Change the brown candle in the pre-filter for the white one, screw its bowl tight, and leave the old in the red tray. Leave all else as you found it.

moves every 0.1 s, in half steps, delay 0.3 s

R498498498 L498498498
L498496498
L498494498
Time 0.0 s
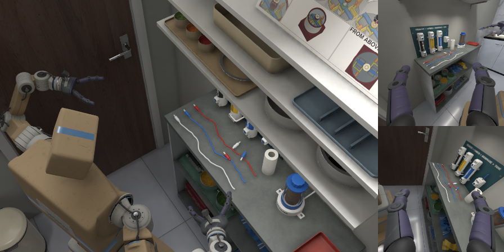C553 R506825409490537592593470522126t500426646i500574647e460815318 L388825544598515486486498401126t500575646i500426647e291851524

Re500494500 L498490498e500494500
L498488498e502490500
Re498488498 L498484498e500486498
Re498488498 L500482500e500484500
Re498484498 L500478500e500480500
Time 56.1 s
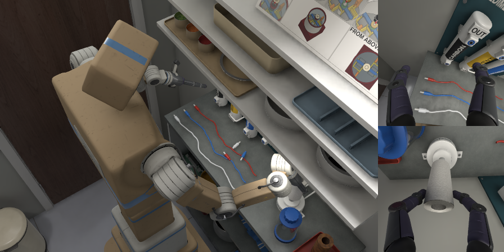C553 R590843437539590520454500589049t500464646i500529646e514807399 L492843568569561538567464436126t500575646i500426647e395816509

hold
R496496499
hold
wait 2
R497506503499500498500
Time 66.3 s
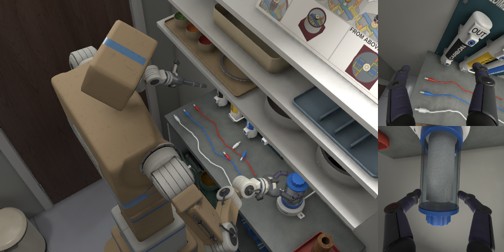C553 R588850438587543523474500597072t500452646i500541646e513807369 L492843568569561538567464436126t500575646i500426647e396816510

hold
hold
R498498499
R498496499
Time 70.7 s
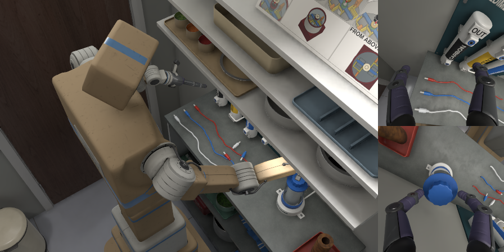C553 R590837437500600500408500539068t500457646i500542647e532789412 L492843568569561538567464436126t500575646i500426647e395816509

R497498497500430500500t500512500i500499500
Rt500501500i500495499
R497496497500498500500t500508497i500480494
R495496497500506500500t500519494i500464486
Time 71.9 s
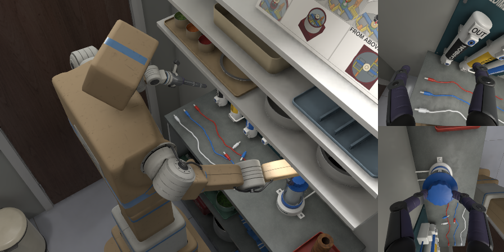C553 R590838437500600500411500455044t500468645i500528646e536784411 L492843568569561538567464436126t500575646i500426647e395816509

R498496499500608500500
R498496499499614498500
R497496497499612498500
R497496497500610500500
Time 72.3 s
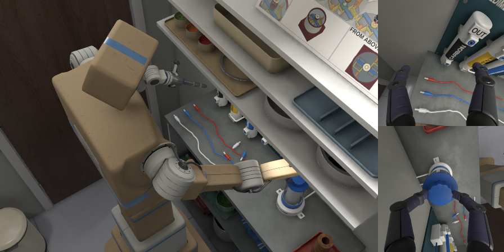C553 R590838437500600500401500485044t500468645i500528646e535786411 L492843568569561538567464436126t500575646i500426647e395816509

R497496497500610500500
R496496495499610498500
R496496495499612498500
R496496495500610500500
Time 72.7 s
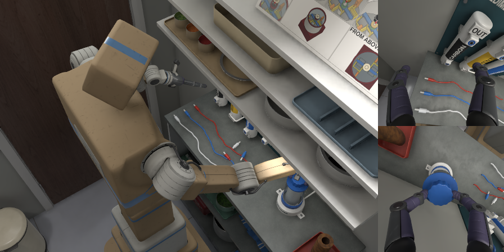C553 R590838437500600500420500561044t500468645i500528646e531790411 L492843568569561538567463436126t500575646i500426647e395816509

R496496495500614500500
R494496495498610501500
R494496495498612501500
R494496495500610500500
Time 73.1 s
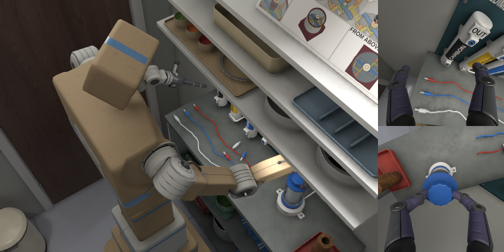C553 R590838438500600500487500599044t500468645i500528646e529792410 L492843568569561538567464436126t500575646i500426647e395816509

R493496496500612500500
R493496496501612502500
R493496496499612502500
R493496498499612502500
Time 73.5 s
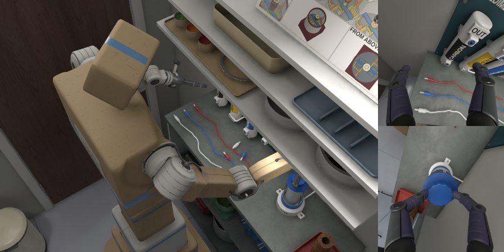C553 R590838437500600500560499580044t500468645i500529646e529793409 L492843568569561538567464436126t500575646i500426647e395816509

R493496498498612501500
R491496499498612501500
R491496499501612502500
R493496498501610502500
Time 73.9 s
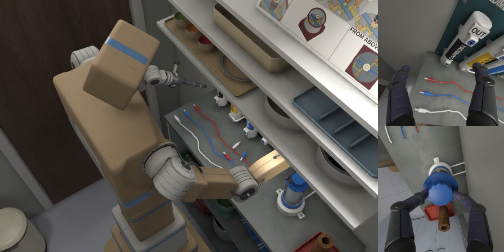C553 R590838437500600501599500513044t500469645i500529647e530793408 L492843568569561538567464436126t500575646i500426647e395816509

R491496499501612502500
R492496500499612502500
R494496500499610502500e517470522
R494496500501610502500
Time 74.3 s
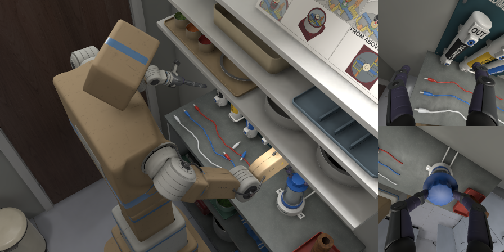C553 R590838437501600501579500439044t500469645i500529647e531791408 L492843568569561538567464436126t500575646i500426647e395816509

R494496500501612502500
R494496500501606502500
R494496500500568500500
R494496500500528500500
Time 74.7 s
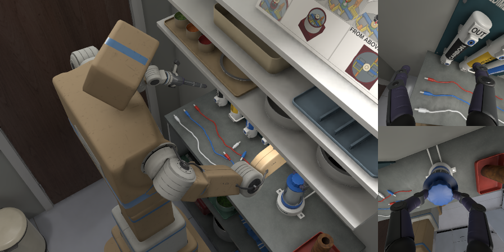C553 R590838437501600500513500401044t500468645i500529646e534787411 L492843568569561538567464436126t500575646i500426647e395816509

hold
hold
R494496500500500500500t500521494i500465486
R494496500500502500500t500507498i500487497
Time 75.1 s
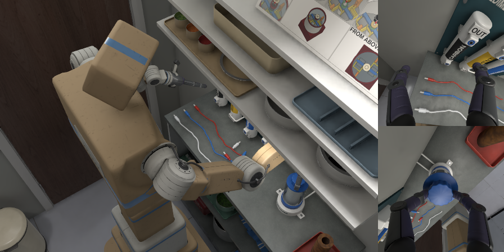C553 R590838437501600500463500407044t500468645i500529646e535784413 L492843568569561538567464436126t500575646i500426647e395816509

R494496500502498501500t500499500i500501500
R494496500502490501500t500497500i500503500
R496496499500472500500t500495500i500505500
R496496499500450500500t500494500i500507500
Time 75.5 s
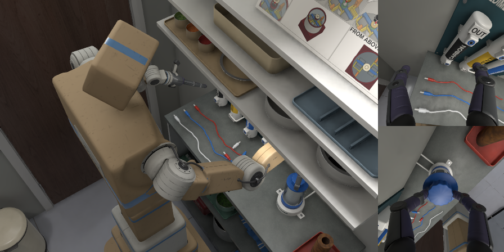C553 R590838437500600499461500408045t500467645i500529647e535784414 L492843568569561538567464436126t500575646i500426647e395816509

R496496499500422500500t500497501i500506500
R497498497500400500500t500500501i500503500
R497498497500390500500
R497496497502386499500i500499500
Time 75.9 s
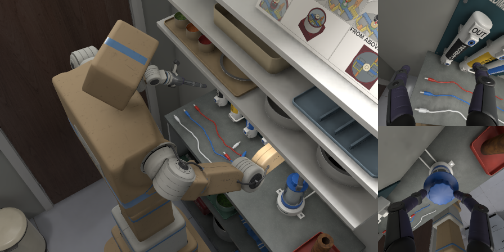C553 R590838437500600500486500401057t500462645i500535647e535785413 L492843568569561538567463436126t500575646i500426647e395816509

R498496499502384499500
R498496499502388499500
R498498499500386500500
R498498499500386500500
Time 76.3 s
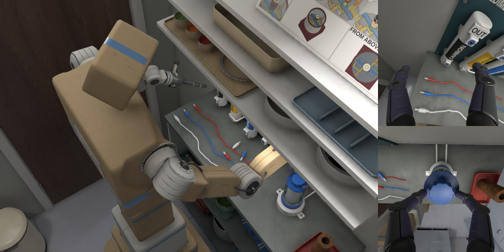C553 R590838437500600500568500426058t500463646i500537647e532790409 L492843568569561538567464436126t500575646i500426647e395816509

R498498499500384500500
R498496499500384500500
R498496499500386500500
R498498499500384500500
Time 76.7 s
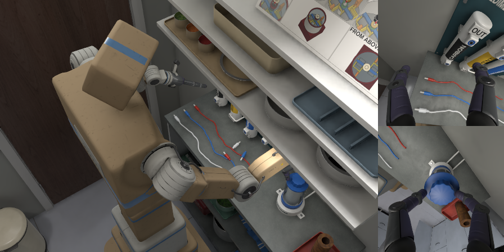C553 R590838437500600500599500488057t500463646i500537647e531792409 L492843568569561538567464436126t500575646i500426647e395816509

R498498499500384500500
R498496499500386500500
R498496499501384502500
R498496499501384502500
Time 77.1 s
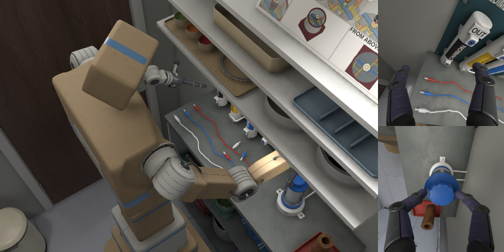C553 R590838437500600500577500564057t500463646i500537647e529793409 L492843568569561538567464436126t500575646i500426647e395816509

R498498499500386500500
R498498499500386500500
R498496499500384500500
R498496499500386500500
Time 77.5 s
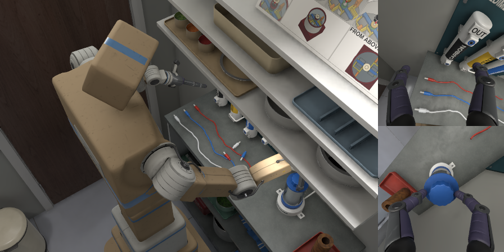C553 R590838437500600500506500600057t500463646i500537647e529793410 L492843568569561538567464436126t500575646i500426647e395816509

R497496497500384500500
R498496499500386500500
R498496499500386500500
R498498499500386500500
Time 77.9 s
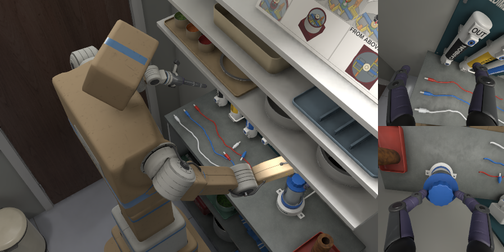C553 R590838437500600500431500573057t500463646i500537647e530791411 L492843568569561538567464436126t500575646i500426647e395816509

R497496497500386500500
R495496497500392500500
R496496499500430500500
hold
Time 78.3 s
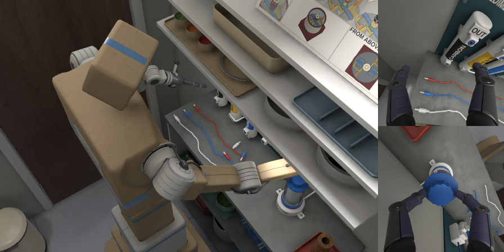C553 R590838437500600500400500500057t500463646i500537647e533788411 L492843568569561538567464436126t500575646i500426647e395816509

hold
hold
R497496497500500500500
Rt500506500i500494500
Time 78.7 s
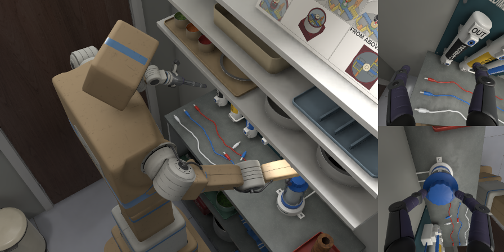C553 R590838437500600500408500460057t500463646i500537647e536785411 L492843568569561538567464436126t500575646i500426647e395816509

Rt500503499i500495499
Rt500513497i500481496
Rt500501500i500495500
Rt500503500i500496500
Rt500514497i500481495
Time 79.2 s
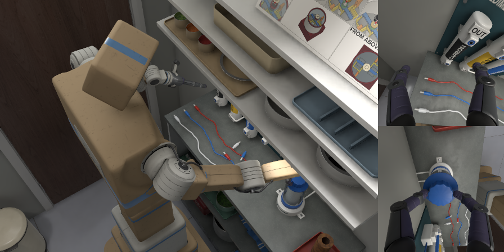C553 R590838437500600500408500460050t500466646i500532646e536784411 L492843568569561538567464436126t500575646i500426647e395816509

R496496499t500526492i500465487
Rt500530489i500459481
R496496499500508500500
R496496499500544500500t500530489i500458481
R495496497500584500500
R495496497500606500500
R496496499500610500500
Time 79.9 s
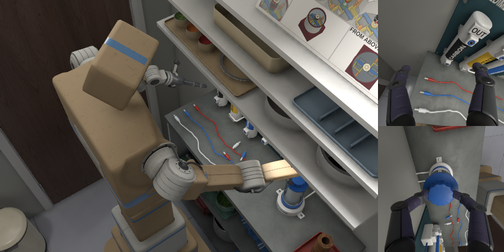C553 R590838437500600500408500462044t500469645i500529646e536784411 L492843568569561538567464436126t500575646i500426647e395816509

R495496497500614500500
R495496497500610500500
R495496497500612500500
R495496497499610498500
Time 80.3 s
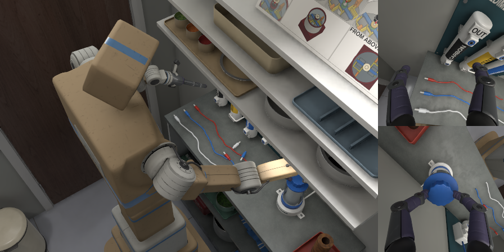C553 R590838437500600500407500536044t500469645i500529646e532789411 L492843568569561538567464436126t500575646i500426647e395816509

R495496497499612498500
R495496497500612500500
R495496497500610500500
R495496497500610500500
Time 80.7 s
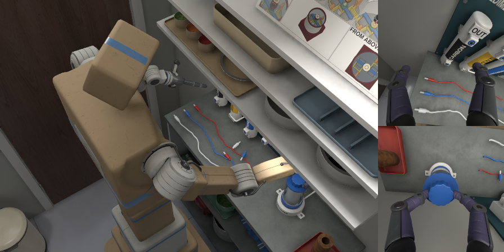C553 R590838437500600500451500587044t500469645i500529646e530792411 L492843568569561538567464436126t500575646i500426647e395816509

R495496497500610500500
R495496497500612500500
R495496497498610501500
R495496497498612501500
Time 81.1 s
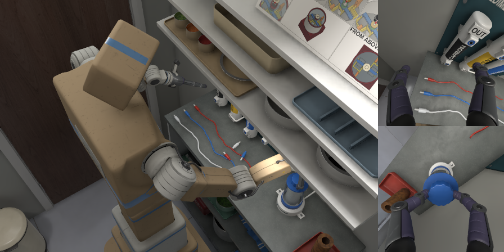C553 R590839437500600500526500596044t500470645i500530646e529793410 L492843568569561538567464436126t500575646i500426647e395816509

R495496497500614500500
R495496497500612500500
R495496497500610500500
R495496497501612502500
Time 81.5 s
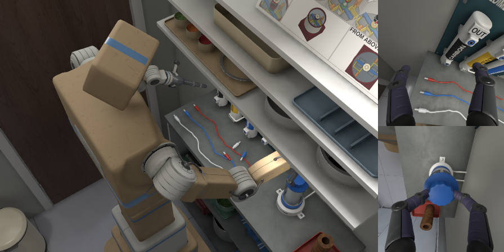C553 R590839437500600500587500549044t500470645i500530646e529793409 L492843568569561538567464436126t500575646i500426647e395816509

R495496497501612502500
R493496498498612501500
R493496498498612501500e515476514
R493496498501610502500
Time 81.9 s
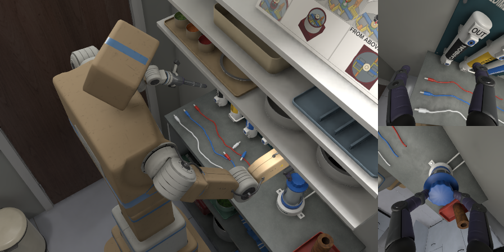C553 R590839437500600501596500474044t500470645i500530646e530793408 L492843568569561538567464436126t500575646i500426647e395816509

R493496498501612502500
R493496498500612500500
R493496498498610501500
R493496498501604502500
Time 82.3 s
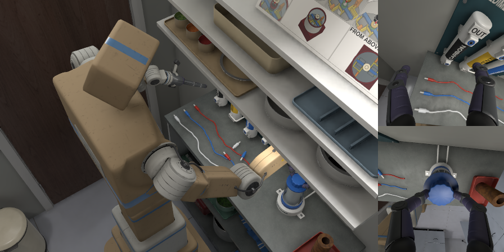C553 R590839437500600500549500413044t500470645i500530646e532789410 L492843568569561538567464436126t500575646i500426647e395816509

R493496498501566502500
R493496498500528500500
hold
hold
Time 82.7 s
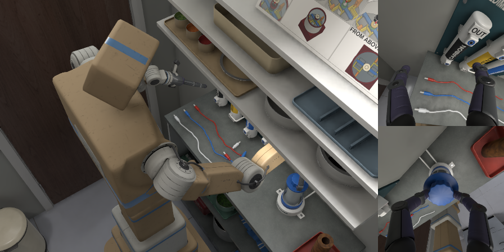C553 R590839437500600500475500403044t500470645i500530646e535785413 L492843568569561538567464436126t500575646i500426647e395816509

R495496497500500500500
hold
hold
hold
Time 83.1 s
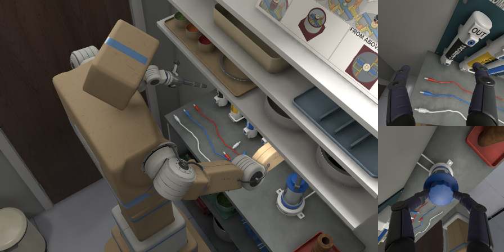C553 R590839437501600500462500407044t500470645i500530646e535784414 L492843568569561538567464436126t500575646i500426647e395816509

R494496500500500500500t500525491i500462484
R494496500501500502500t500511498i500483496
R493496498501498502500t500499500i500501500
R494496500500490500500t500497500i500503500
R494496500500472500500t500496500i500504500
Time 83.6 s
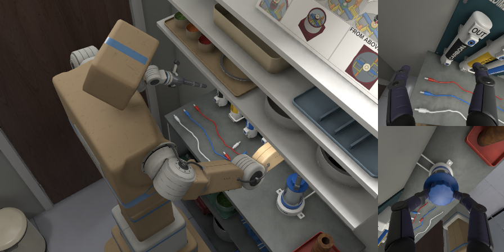C553 R590839437501600500461500408044t500470645i500530646e535784414 L492843568569561538567464436126t500575646i500426647e395816509

R496496499500450500500t500495500i500506500
R497496497500422500500t500497500i500505500
R497498497500398500500i500503500
R497496497502388499500
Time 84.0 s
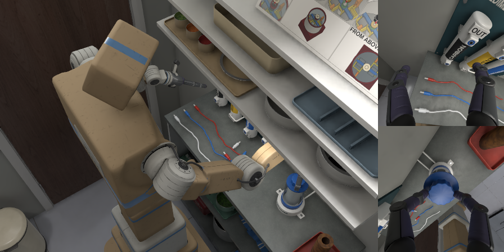C553 R590839437500600500478500402053t500465646i500534647e535785414 L492843568569561538567463436126t500575646i500426647e395816509

R497496497502386499500
R497496497500386500500
R498498499500386500500
R498498499500384500500
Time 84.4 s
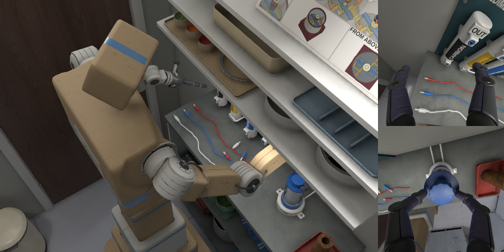C553 R590839437500600500542500409057t500463646i500537647e533788411 L492843568569561538567464436126t500575646i500426647e395816509

R498496499502388499500
R498496499500386500500
R498496499500386500500
R498498499500386500500
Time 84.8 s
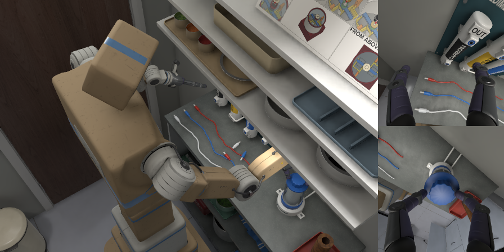C553 R590839437500600500595500468057t500463646i500537647e531791409 L492843568569561538567464436126t500575646i500426647e395816509

R498498499501386502500
R498498499500386500500
R498496499500386500500
R498498499500384500500
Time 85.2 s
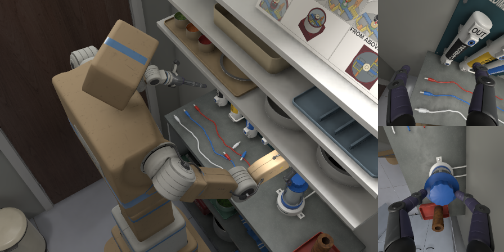C553 R590839437500600500589500546057t500463646i500537647e529793409 L492843568569561538567464436126t500575646i500426647e395816509

R498496499500386500500
R498498499500388500500
R498496499501386502500
R498496499501384502500
